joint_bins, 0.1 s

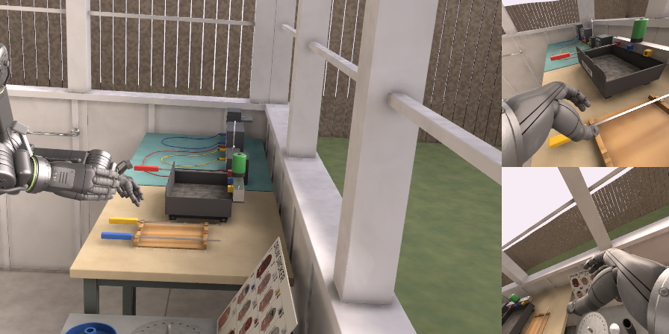R joints -25 64 23 122 103 -30 41, 462 -283 397, 24 91 -34, 97 -26 0, 64, tips 13 1 105, 18 78 106, 3 78 105, -10 78 102, -23 79 90. L joints -9 24 -6 105 -21 -75 119, 449 382 100, 54 0 -84, 1 -100 1, 35, tips 12 -16 105, 20 -63 105, 6 -63 105, -8 -33 55, -18 -33 50. Torso joints 929. Base. Camera 695 -1350 753, 6 96 -29, 100 -4 7

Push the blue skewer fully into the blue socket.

128 128 128 128 128 128 128 205 128 128 128 128 128 128 128 128 128 128 128 128 128 128 128 125 114 127 129 114 129 125 111 128 128 128 128 128 128 128 128 128 128 128 128 128 128 128 128 128 128 128
